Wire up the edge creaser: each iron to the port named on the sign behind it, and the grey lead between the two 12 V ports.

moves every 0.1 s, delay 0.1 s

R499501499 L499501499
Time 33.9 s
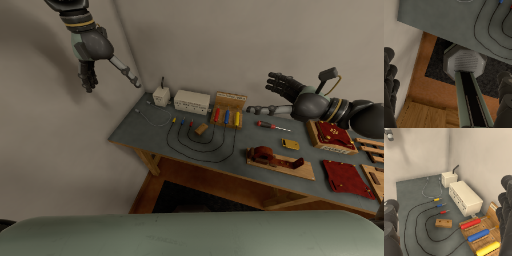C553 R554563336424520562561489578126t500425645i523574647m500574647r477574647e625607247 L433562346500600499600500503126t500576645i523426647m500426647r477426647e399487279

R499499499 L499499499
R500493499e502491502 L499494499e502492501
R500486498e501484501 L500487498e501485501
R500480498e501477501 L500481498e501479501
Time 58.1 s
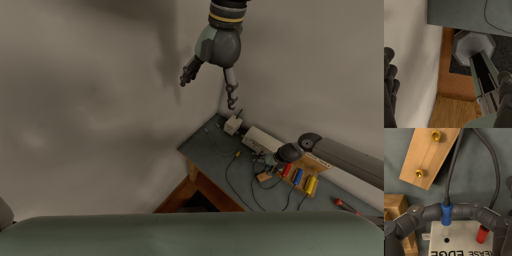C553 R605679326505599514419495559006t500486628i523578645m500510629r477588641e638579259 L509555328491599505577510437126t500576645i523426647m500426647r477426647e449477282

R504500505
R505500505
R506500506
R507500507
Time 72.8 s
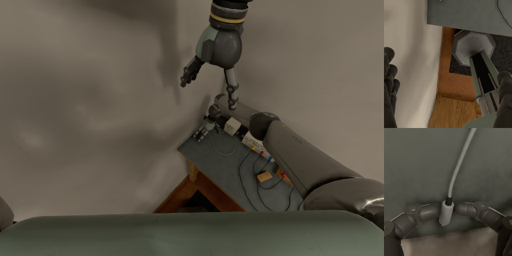C553 R524687390487599508424496435014t500483628i523603629m500515631r477602629e560587321 L509555328491599505577510437126t500576645i523426647m500426647r477426647e450477282

Rt500498500m500495500
Rt500502499m500495497
Rt500509494i500497503m500484489r500496504
R500499498t500516489i500494505m500476481r500494505
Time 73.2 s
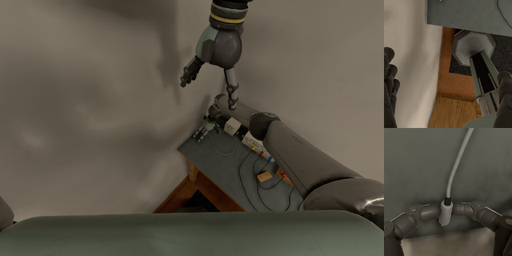C553 R524687390487599508424496436010t500483628i523603629m500511630r477602629e560587321 L509555328491599505577510437126t500576645i523426647m500426647r477426647e450477282

R498493496t500517488i500492506m500475481
R497485492t500518489i500493505m500475483r500494505
R492480481i500494505r500494505
R488479470500502501500i500493504r500493505
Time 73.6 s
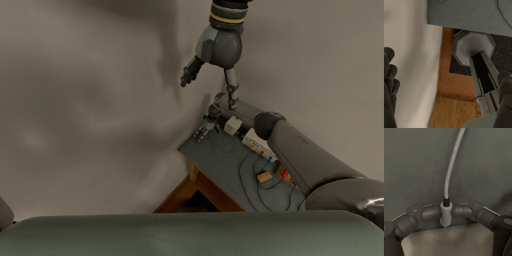C553 R523682387488599508424496436006t500485627i523594636m500509628r477596635e564587321 L509555328491599505577510437126t500576645i523426647m500426647r477426647e450477281

R484481459500504503500i500493504m500475482
R482483452501506505500i500493504
R479485447501508506500i500493504r500495503
R477487444501508506500i500493504r500494503
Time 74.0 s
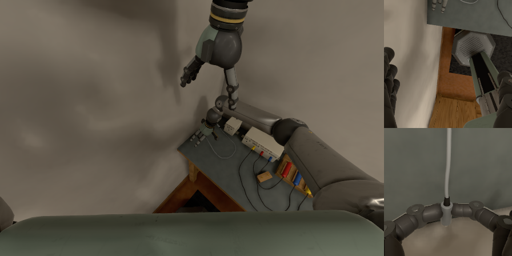C553 R517674370484598511419493441006t500486628i523587640m500510629r477589640e580590316 L509555328491599505577510437126t500576645i523426647m500426647r477426647e450477281

R477489444501508506500i500493504r500494503
R477490443500508506500e515510487
R477491443500508506500i500496502r500495502e512500494
R478492443500507506500e508501495
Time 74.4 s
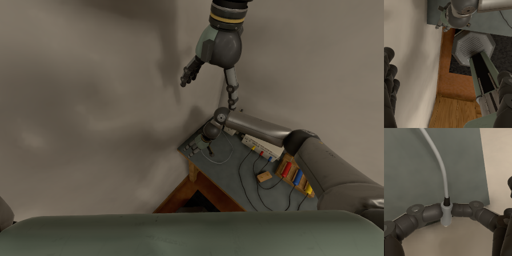C553 R508669347478596515414487451006t500486628i523580644m500510629r477583643e590596309 L509555328491599505577510437126t500576645i523426647m500426647r477426647e450477282

R478493443500508506500r500495502e504508493
R478494443500508506500
R477494444500508507500e495508498
R478495443500508507500e490505502
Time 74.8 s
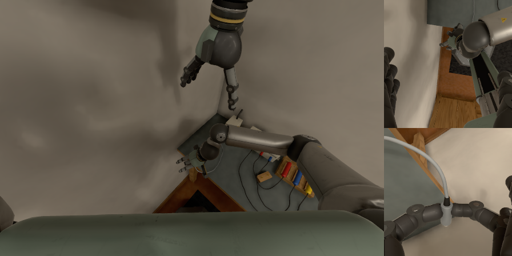C553 R498666322471594519410480461006t500486628i523578645m500510629r477578645e592599306 L509555328491599505577510437126t500576645i523426647m500426647r477426647e450477282

R479496445500507506500e484509501
R479496446500507506500e477506505
R482498453499506505500e474502509
R485499460499505505500e472496512
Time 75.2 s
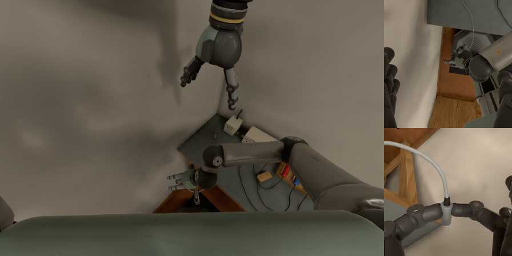C553 R490664300465591523408472471006t500486628i523578645m500510629r477578645e586603307 L509555328491599505577510437126t500576645i523426647m500426647r477426647e450477282

R489500470499504503500e473493515
R493500481500502502500e478491512
R496501490500501501500e487493508
Re495495504
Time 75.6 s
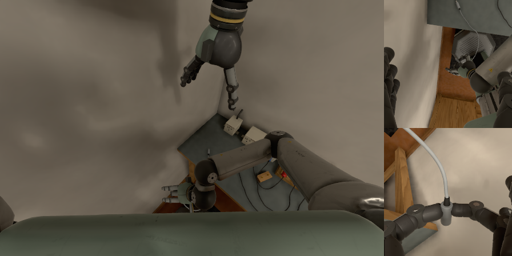C553 R486664288462589524409467476006t500486628i523578645m500510629r477578645e575601312 L509555328491599505577510437126t500576645i523426647m500426647r477426647e450477282

R500501499
hold
hold
hold
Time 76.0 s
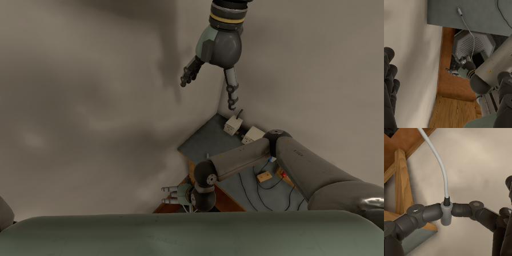C553 R485664288462589524409467476006t500486628i523578645m500510629r477578645e573600313 L509555328491599505577510437126t500576645i523426647m500426647r477426647e450477282

hold
R500502499
hold
hold
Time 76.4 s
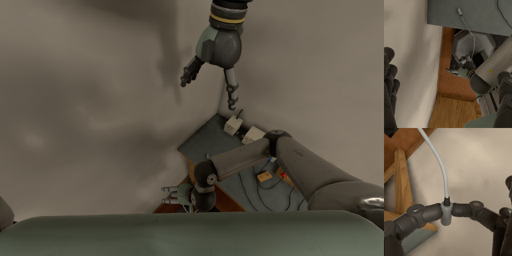C553 R485664288462589524409467476006t500486628i523578645m500510629r477578645e574600312 L509555328491599505577510437126t500576645i523426647m500426647r477426647e450477282

Rt500517488m500475483
hold
hold
hold
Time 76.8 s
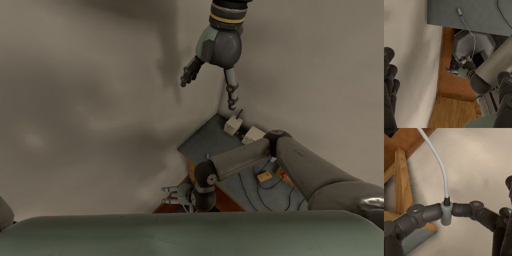C553 R485664288462589524409467476006t500486628i523578645m500510629r477578645e574600312 L509555328491599505577510437126t500576645i523426647m500426647r477426647e450477282

hold
R504500509
R508499520500501500500
R513498531498505499500
R518497541495509497500
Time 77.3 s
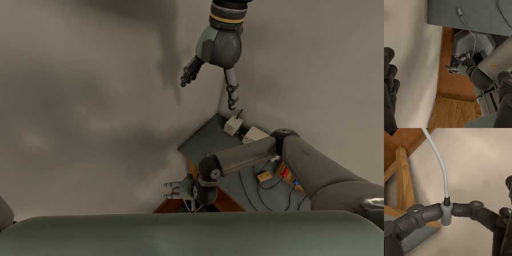C553 R488664294462589524408467478006t500486627i523578645m500510629r477578645e579598312 L509555328491599505577510437126t500576645i523426647m500426647r477426647e450477282

R521498548494512496500
R522498549494513496500e518476506
R524499549494514495500e516477506
R526500550494514495500e513479504
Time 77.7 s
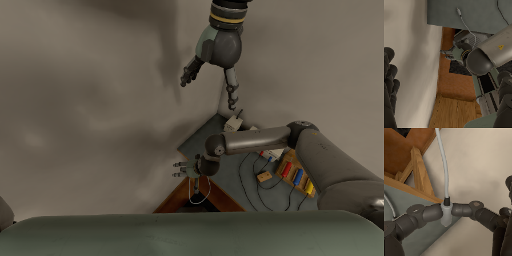C553 R497662314472593522404471498006t500486627i523578645m500510629r477578645e588590314 L509555328491599505577510437126t500576645i523426647m500426647r477426647e450477282

R528501550495514495500
R529502548496514495500
R531504547496515495500e506477506
R532506545496515495500e503477507
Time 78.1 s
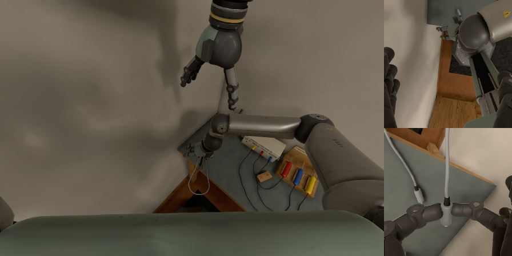C553 R510662336483597519404479520006t500486627i523578645m500510629r477578645e593583315 L509555328491599505577510437126t500576645i523426647m500426647r477426647e450477282

R534507544497514494500e502486504
R536510542497515494500e501493502
R538512539498515494500
R540514537498514494500
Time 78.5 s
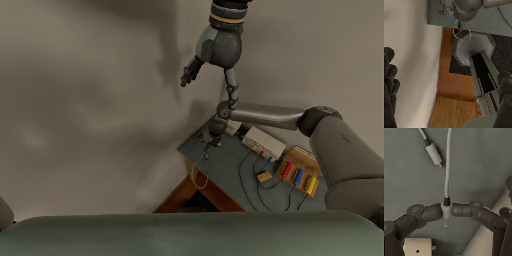C553 R525666355494598516410488542006t500486627i523578645m500510629r477578645e594576317 L509555328491599505577510437126t500576645i523426647m500426647r477426647e450477282

R539517535498513495500
R540519534499512495500
R538520530500508496500
R534520527
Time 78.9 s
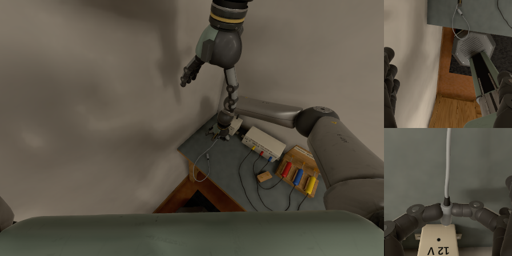C553 R543673370504599513419495559006t500486627i523578645m500510629r477578645e593577317 L509555328491599505577510437126t500576645i523426647m500426647r477426647e450477282

R527516522
R518510515
R508504508
R502501502
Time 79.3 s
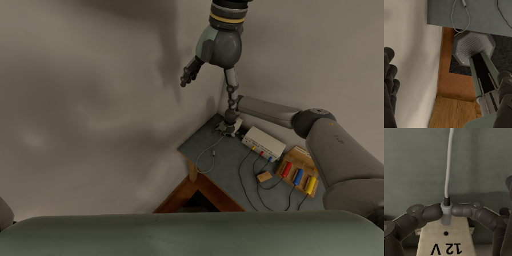C553 R553679379505599514420496560006t500486627i523578645m500510629r477578645e592579317 L509555328491599505577510437126t500576645i523426647m500426647r477426647e449477281

hold
hold
hold
hold
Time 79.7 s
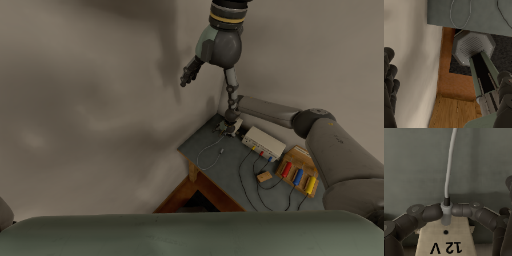C553 R554679379505599514420496560006t500486627i523578645m500510629r477578645e592579317 L509555328491599505577510437126t500576645i523426647m500426647r477426647e450477282

R499500498
R498500498
hold
hold
hold
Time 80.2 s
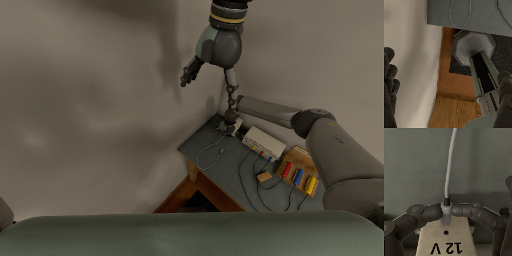C553 R554679379505599514420496560006t500486627i523578645m500510629r477578645e592579317 L509555328491599505577510437126t500576645i523426647m500426647r477426647e450477282

R502499502500498500500
R505499505
R506499506500499500500
R504500505
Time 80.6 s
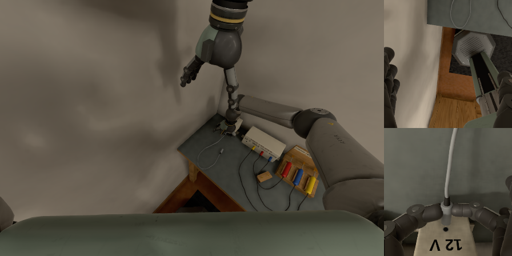C553 R555679381505599514419496558006t500486627i523578645m500510629r477578645e592579317 L509555328491599505577510437126t500576645i523426647m500426647r477426647e450477282

R503500504
R504500504
R505500505
R507500507
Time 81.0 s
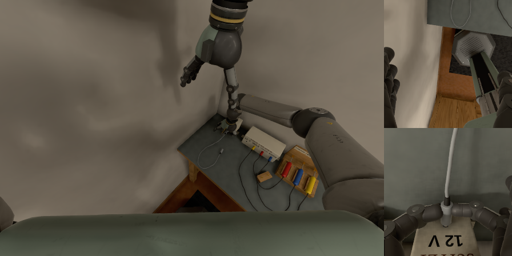C553 R557679383504599514419496558006t500486627i523578645m500510629r477578645e591578317 L509555328491599505577510437126t500576645i523426647m500426647r477426647e450477282

R508500508
R509500509
R507500507
R507500507t500516489m500474480
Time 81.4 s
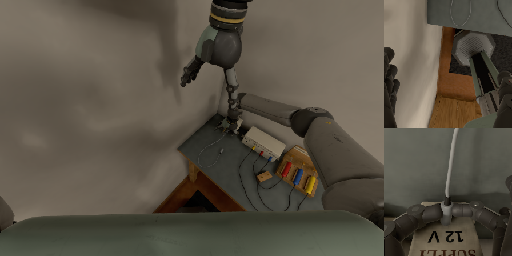C553 R558679385504599513418495558006t500486627i523578645m500510629r477578645e591578318 L509555328491599505577510437126t500576645i523426647m500426647r477426647e450477283

hold
hold
R502500501
R497500496e502495501
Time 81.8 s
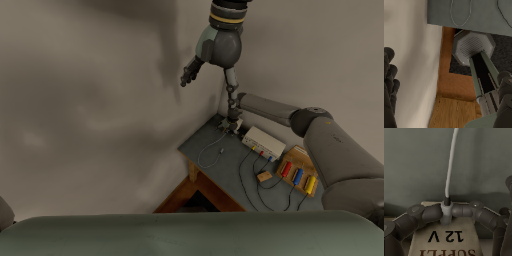C553 R558679385504599514418496558006t500486627i523578645m500510629r477578645e591578319 L509555329491599505577510437126t500576645i523426647m500426647r477426647e450477283

R497500496
R497500496
R498500496
hold
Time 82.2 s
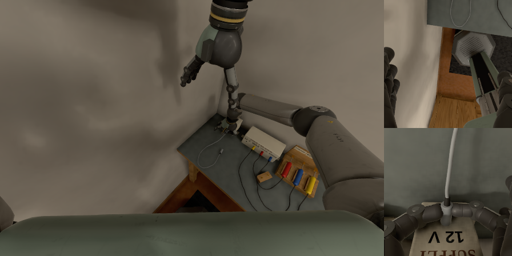C553 R557678383504599514419495558006t500486627i523578645m500510629r477578645e591577317 L509555328491599505577510437126t500576645i523426647m500426647r477426647e449477281

Rt500513492m500479486
Rt500505497m500492496
R498500497t500499500m500499500
R498499497m500499500
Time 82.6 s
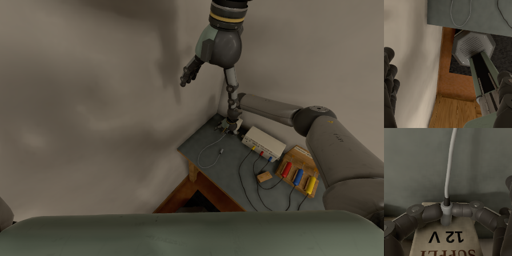C553 R557678383504599514419495558008t500485628i523578645m500510630r477578645e591577317 L509555328491599505577510437126t500576645i523426647m500426647r477426647e449477281

R497498496t500499499m500500499
R495493494m500500499
R493486489500499500500t500498499m500502499
R491480480504497501500t500495500i500508496m500507500r500508496
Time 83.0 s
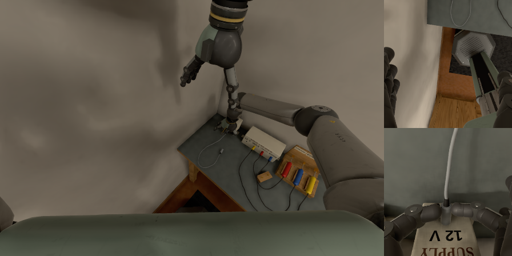C553 R556675381504599514418495558010t500483627i523578645m500511629r477578645e593576317 L509555328491599505577510437126t500576645i523426647m500426647r477426647e450477281

R488479470508494501500t500496501i500514492m500507501r500514493
R487482461512491501500i500514492r500518490
R487488455514489501500t500499501i500513491m500503501r500516490
R487496451514489501500t500499501i500512491r500512491
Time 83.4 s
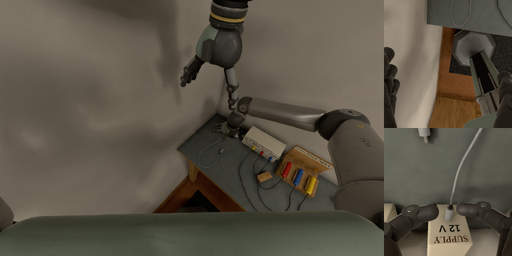C553 R552668369501596528413487548020t500480628i523591638m500518630r477592637e605574311 L509555328491599505577510437126t500576645i523426647m500426647r477426647e450477281

R487504452514489500500i500510492
R488512455514489499500r500504496e522509475
R490517460513490499500r500503497e519509476
R494518471511493499500r500504497
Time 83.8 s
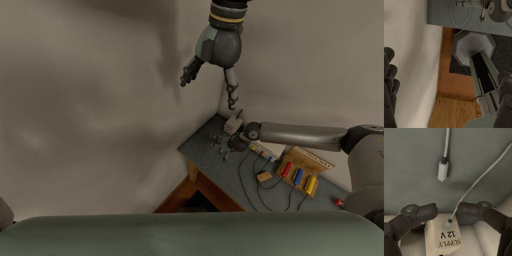C553 R547670350496588547407480529022t500479628i523601630m500519630r477600632e617577300 L509555328491599505577510437126t500576645i523426647m500426647r477426647e449477282

R498516482508496499500i500501499r500503498
R499510492r500504497
R499503498501499500500r500501499
hold
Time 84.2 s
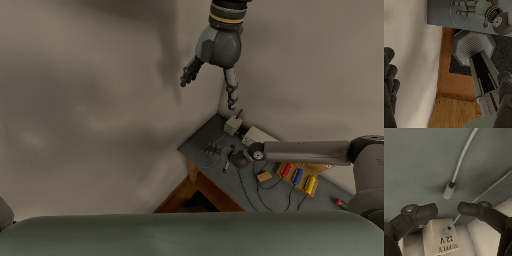C553 R546676344494583555405479522022t500479629i523602629m500519630r477602630e621581294 L509555328491599505577510437126t500576645i523426647m500426647r477426647e449477282

hold
R498502502496500500500
R497504506492500499500
R496507510486500498500
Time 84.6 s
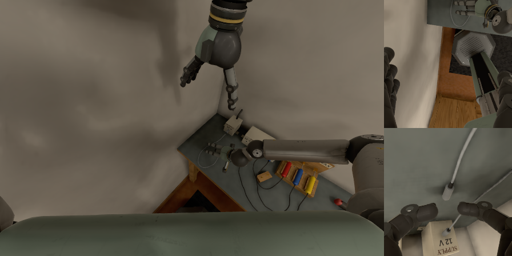C553 R545676345494585552405480523022t500479629i523602629m500519630r477602629e620581294 L509555328491599505577510437126t500576645i523426647m500426647r477426647e449477282

R495510512482501498500
R496512513479502497500
R497513512479501497500e467497530
R497514507484501497500
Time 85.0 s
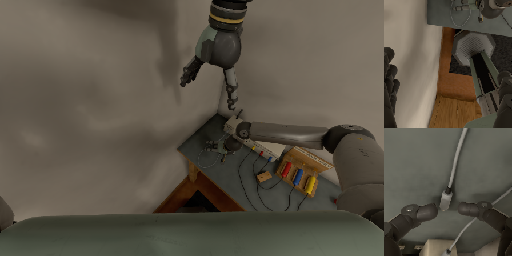C553 R544681349498596527405490528022t500479629i523602629m500519630r477602629e611582303 L509555328491599505577510437126t500576645i523426647m500426647r477426647e449477282

R498515503491501498500
R499513500
R500510499499500500500
hold
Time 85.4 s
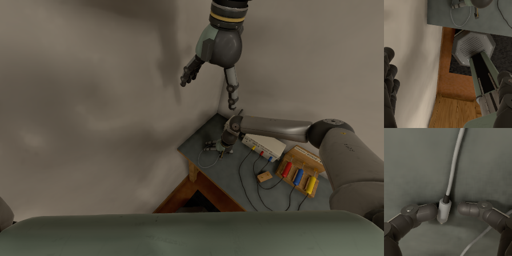C553 R544686351500599515405495530022t500479629i523602629m500519630r477602629e603582309 L509555328491599505577510437126t500576645i523426647m500426647r477426647e450477281

hold
Rt500500501
hold
Rt500501501m500498500
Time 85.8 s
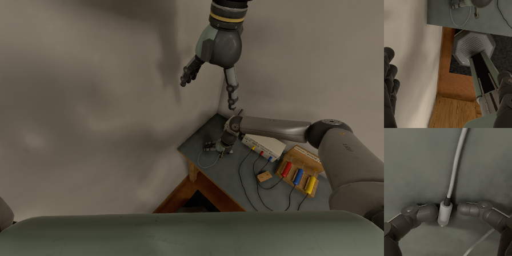C553 R544686351500599514405495530022t500479628i523602629m500519630r477602629e602583310 L509555328491599505577510437126t500576645i523426647m500426647r477426647e450477282

Rt500504501m500495500
hold
Rt500504501m500495500
Rt500503501m500495500
Rt500503501m500495500
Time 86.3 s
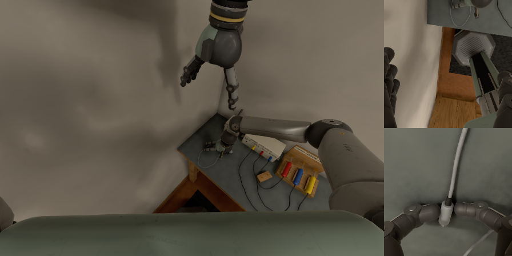C553 R544686351500599514405496530014t500483628i523602629m500514630r477602629e602583310 L509555328491599505577510437126t500576645i523426647m500426647r477426647e450477282

R498501500t500499500m500499499
Rt500505496i500498502m500489493r500498502
R499500499t500512492i500496504m500479485r500495504
R501493499t500517488i500494505m500474479r500494505
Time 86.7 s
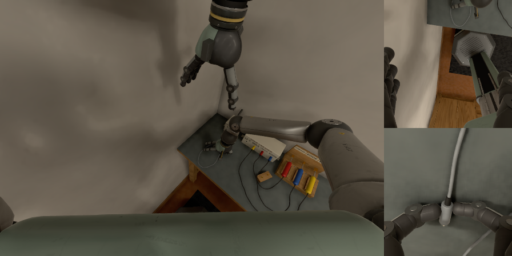C553 R544686351500599514405495530011t500483628i523602629m500512630r477602629e602583310 L509555328491599505577510437126t500576645i523426647m500426647r477426647e450477282

R503484500501501500500i500494505m500476482r500494505
R509475499504504500500t500518489i500494505m500475483r500494505
R519471499508507500500i500494505r500494505
R530474500510510500500i500493505r500493505
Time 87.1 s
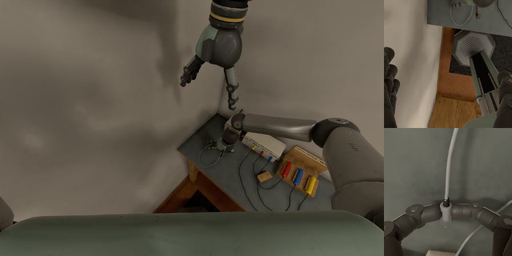C553 R546680351500599517406495532007t500485627i523596635m500509628r477596635e606580308 L509555328491599505577510437126t500576645i523426647m500426647r477426647e450477281

R538482500509512501500i500493505m500475481
R542492501502512501500
R543500504495512501500i500496503r500497502e515488488
R539509508491511501500
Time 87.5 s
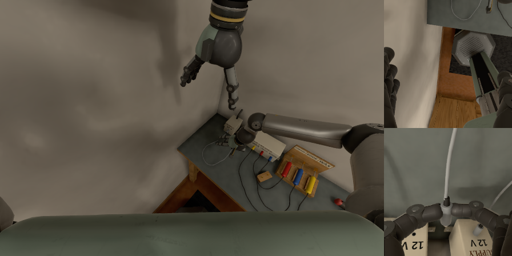C553 R562672352503596527412490547006t500485627i523589640m500510629r477589640e619575299 L509555328491599505577510437126t500576645i523426647m500426647r477426647e449477282

R534515509490510500500i500499500r500497502
R525516508493506500500i500501499r500499500
R515512508
R507507504
